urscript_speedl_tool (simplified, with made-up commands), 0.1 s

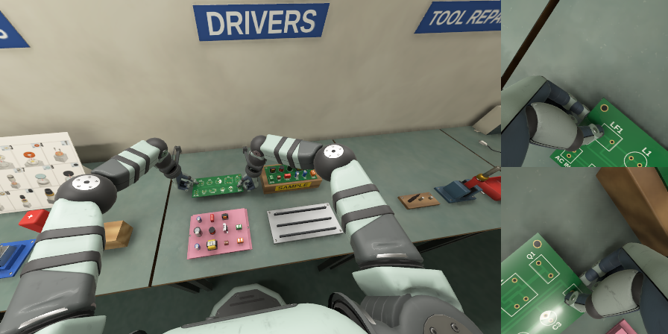R -44 618 422, -75 65 -11, 64 76 9, 0, tips 13 31 105, 13 49 106, 5 37 63, -9 34 55. L -248 618 435, 76 64 11, 63 -77 9, 0, tips 13 -32 105, 13 -48 106, 5 -37 63, -9 -34 56. Base. Camera 651, 0 76 66, 100 0 0

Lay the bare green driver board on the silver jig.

right: speedl(in_tool([-0.005, -0.006, -0.009, 0.00, 0.00, 0.00]), a=5)
right: rq_move(255)
right: set_thumb([0.000, 0.032, -0.011])
right: set_index([0.001, -0.025, -0.011])
right: set_middle([0.000, 0.000, 0.000])
right: set_ring([0.000, 0.000, -0.011])
left: speedl(in_tool([0.001, 0.009, -0.005, 0.00, 0.00, 0.00]), a=5)
left: rq_move(255)
left: set_thumb([0.000, -0.019, -0.004])
left: set_index([0.001, 0.012, -0.005])
left: set_middle([0.000, 0.000, 0.000])
left: set_ring([0.000, 0.000, 0.000])
set_base([0.000, 0.000, 0.00])
